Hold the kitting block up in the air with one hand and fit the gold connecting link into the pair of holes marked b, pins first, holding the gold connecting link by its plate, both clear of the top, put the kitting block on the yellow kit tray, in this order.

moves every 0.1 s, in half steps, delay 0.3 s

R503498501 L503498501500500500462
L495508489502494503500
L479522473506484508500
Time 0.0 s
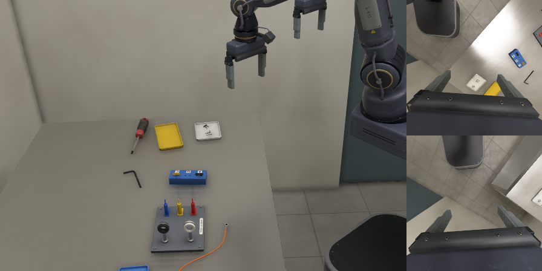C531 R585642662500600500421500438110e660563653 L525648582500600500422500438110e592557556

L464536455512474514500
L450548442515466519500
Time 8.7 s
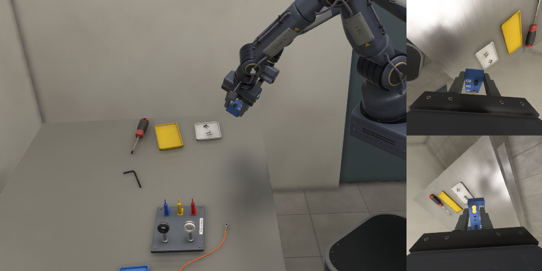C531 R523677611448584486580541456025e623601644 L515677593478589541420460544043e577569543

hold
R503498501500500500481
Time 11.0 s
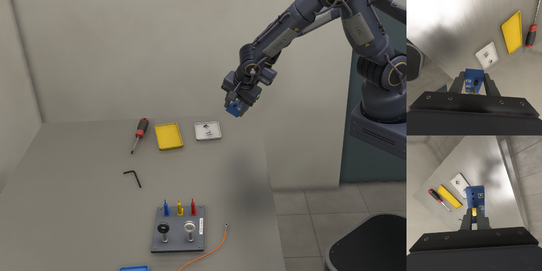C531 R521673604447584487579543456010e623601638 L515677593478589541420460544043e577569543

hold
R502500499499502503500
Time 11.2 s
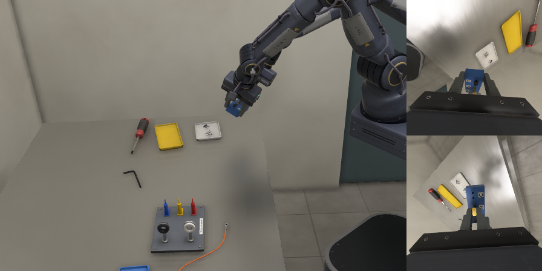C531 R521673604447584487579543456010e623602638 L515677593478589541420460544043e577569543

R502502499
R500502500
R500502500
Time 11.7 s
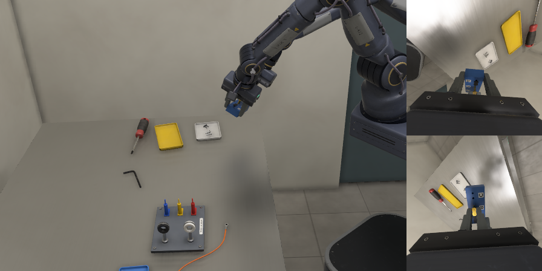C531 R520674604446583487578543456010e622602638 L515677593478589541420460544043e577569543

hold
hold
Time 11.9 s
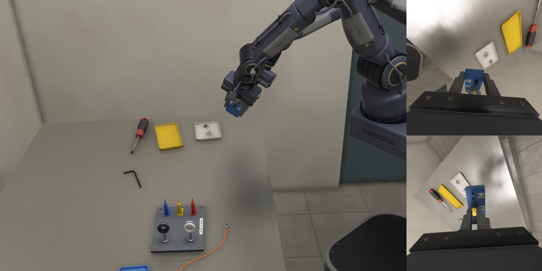C531 R520674604446583487578543456010e622602638 L515677593478589541420460544043e577569543

hold
R502500499
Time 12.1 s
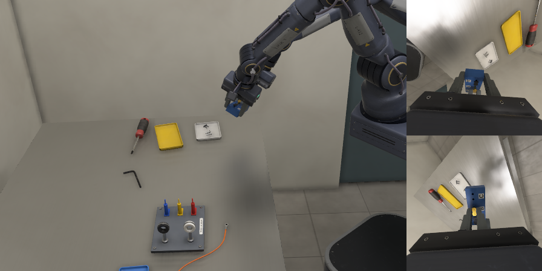C531 R520675604446583487578543456010e622603638 L515677593478589541420460544043e577569543

R499504498
R499506498
R499506498
R500504500
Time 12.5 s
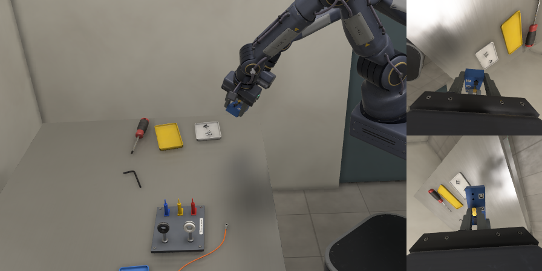C531 R520675604446583487578543456010e622604637 L515677593478589541420460544043e577569543

R500502500
hold
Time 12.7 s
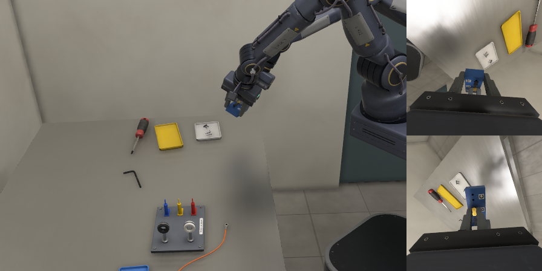C531 R519676604446583487578544456010e621604637 L515677593478589541420460544043e577569543

hold
R503500501
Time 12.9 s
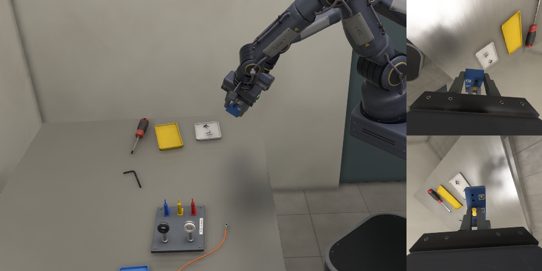C531 R519676604446583487578544456010e621605637 L515677593478589541420460544043e577569543

hold
R503500501501500502511
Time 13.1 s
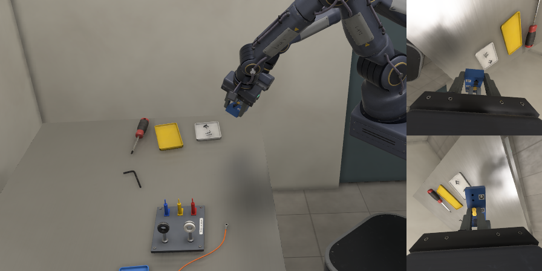C531 R519677604446583487578543456010e621605637 L515677593478589541420460544043e577569543

hold
hold
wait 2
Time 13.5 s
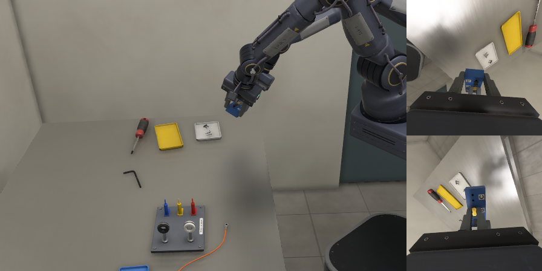C531 R519677604446583487578544456010e621604637 L515677593478589541420460544043e577569543

hold
R504496499
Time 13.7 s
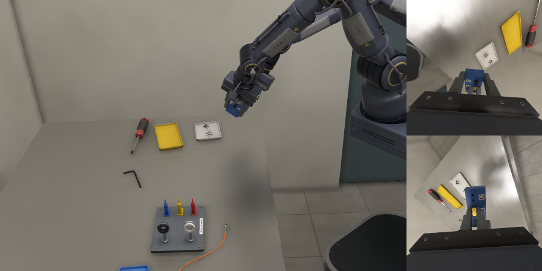C531 R519677604446583487578544456021e621605637 L515677593478589541420460544043e577569543

R516480501
R528460505
R545450515
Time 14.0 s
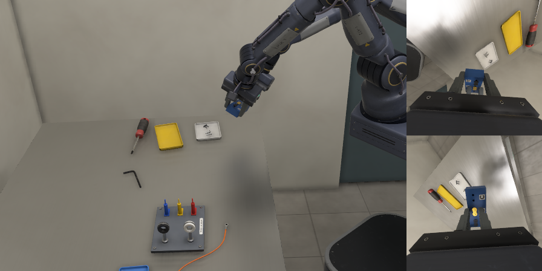C531 R519677604446583487578544456021e621605637 L515677593478589541420460544043e577569543

R557456526 L500498500502498499500
R565464538 L477504501503490493500
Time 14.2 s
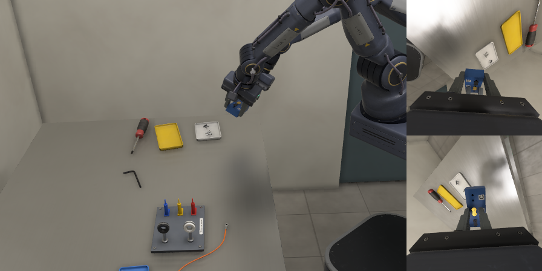C531 R520674604446583487578544456021e623600638 L515677593478589541420460544043e577569543

R569472544 L448510502504478485500
R562480540 L417518504507468478500
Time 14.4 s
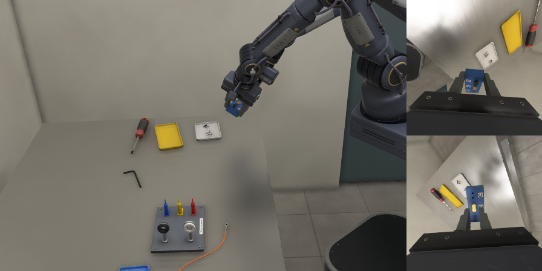C531 R525669606446583487578544456021e627593642 L515677593478589541420460544043e577569543

R548486530 L400520503509460474500
R526490513 L396522504511458473500
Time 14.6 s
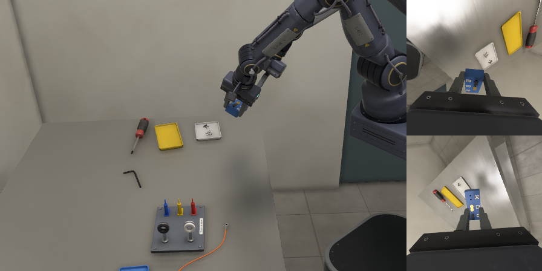C531 R532666610446583487578544456021e633586646 L511678593479589541416462540043e572572544

L393520503512458472500
L394520505513458474500
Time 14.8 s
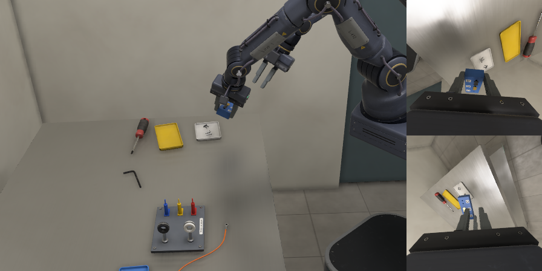C531 R538664614446583487578544456021e637582649 L502680593482590541409469528043e565578545

L392522506517458476500
L398528507517460479500
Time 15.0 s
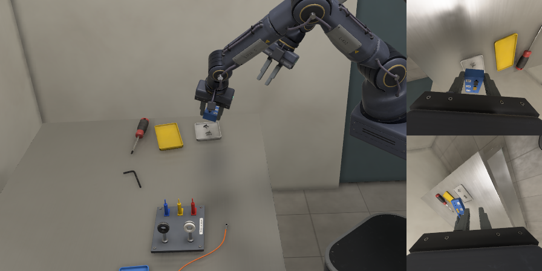C531 R540664615446583487578544456021e638581650 L490683594485590542403478512043e557585547

L409534505516464481500
L439540503511476488500
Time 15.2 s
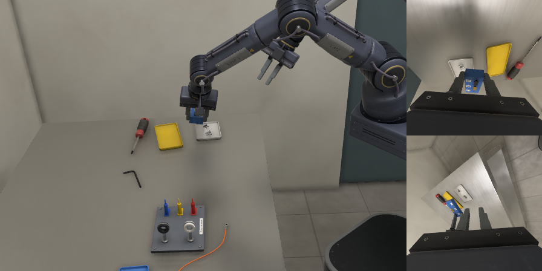C531 R540664615446583487578544456021e637581650 L479685594488589544401488496043e549595550

L471542500505488497500
R504498499 L493524500503494501500
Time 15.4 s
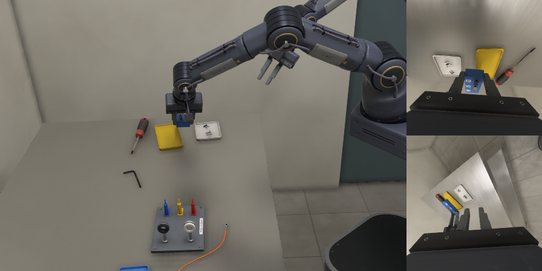C531 R540664615446583487578544456021e638581650 L468689595489587548402497482043e543606554

hold
hold
